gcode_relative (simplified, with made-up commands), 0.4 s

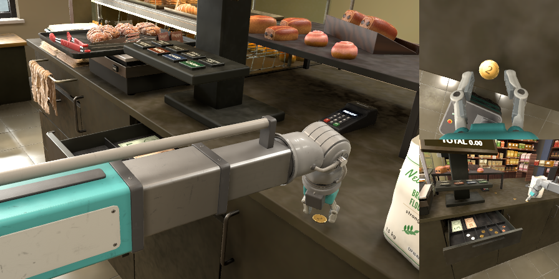R 120 -758 1023, 19 -35 -92, -88 -47 0, 39. Camera -363 -195 1499, 78 -47 -42, -49 -87 6

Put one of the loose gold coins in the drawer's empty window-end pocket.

G91 G1 X4.5 Y-7.6 Z-7.3 A6.1 B3.3 C0.3 S24.8
